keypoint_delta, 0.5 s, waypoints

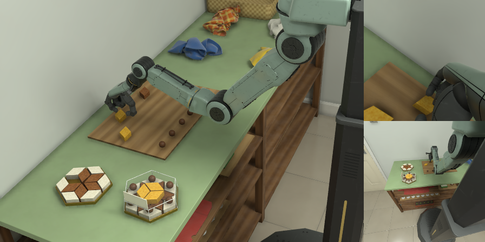R -335 1160 1696, 0 100 -1, -87 0 50, 26, tips 23 25 129, 22 87 130, 8 52 89, -13 48 79. Base. Camera 1996, -5 58 81, 100 8 0

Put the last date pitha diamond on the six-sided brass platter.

R566498688501501502500501500t500500500i500500500m500500500r500500500 B500500500
